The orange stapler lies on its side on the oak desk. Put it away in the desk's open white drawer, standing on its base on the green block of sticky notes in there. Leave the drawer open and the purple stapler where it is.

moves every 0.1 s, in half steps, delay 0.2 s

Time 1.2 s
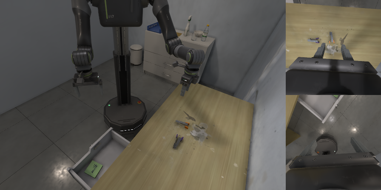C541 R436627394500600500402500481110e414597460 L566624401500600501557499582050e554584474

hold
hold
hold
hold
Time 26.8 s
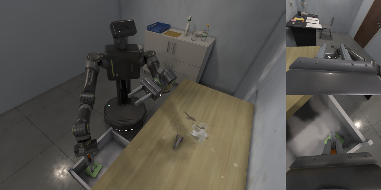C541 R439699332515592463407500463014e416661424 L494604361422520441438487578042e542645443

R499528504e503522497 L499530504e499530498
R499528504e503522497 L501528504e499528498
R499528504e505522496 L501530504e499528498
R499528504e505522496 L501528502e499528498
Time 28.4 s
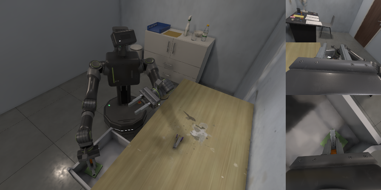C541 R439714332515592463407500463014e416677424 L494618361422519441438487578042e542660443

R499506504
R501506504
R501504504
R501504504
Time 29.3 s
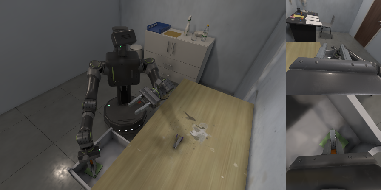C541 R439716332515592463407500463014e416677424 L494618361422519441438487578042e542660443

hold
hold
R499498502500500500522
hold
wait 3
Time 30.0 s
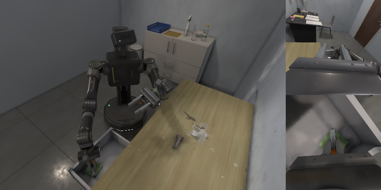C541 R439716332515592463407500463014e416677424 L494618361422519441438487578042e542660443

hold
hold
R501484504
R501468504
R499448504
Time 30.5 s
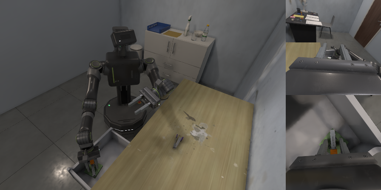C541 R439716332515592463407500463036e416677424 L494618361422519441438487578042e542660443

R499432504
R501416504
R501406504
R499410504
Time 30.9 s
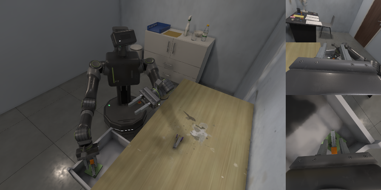C541 R439708332515592463407500463036e416673423 L494618361422519441438487578042e542660443

R499422504
R499444504
R499462504
R499480504
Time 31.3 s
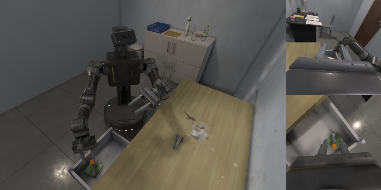C541 R439687332515592463407500463036e416662420 L494618361422519441438487578042e542660443

hold
hold
hold
hold
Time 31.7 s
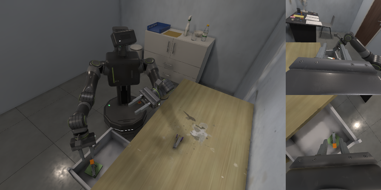C541 R439682332515592463407500463036e416658420 L494618361422519441438487578042e542660443

hold
R499500502
hold
hold
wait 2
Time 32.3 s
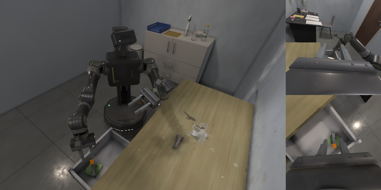C541 R439683332515592463407500463036e416658420 L494618361422519441438487578042e542660443

hold
hold
hold
hold
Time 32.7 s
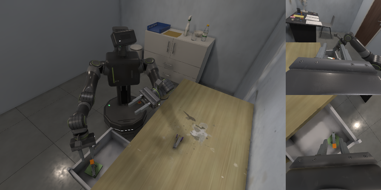C541 R439683332515592463407500463036e416658420 L494618361422519441438487578042e542660443

hold
hold
hold
hold
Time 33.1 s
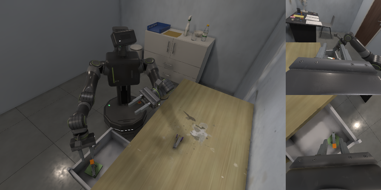C541 R439683332515592463407500463036e416658420 L494618361422519441438487578042e542660443

done
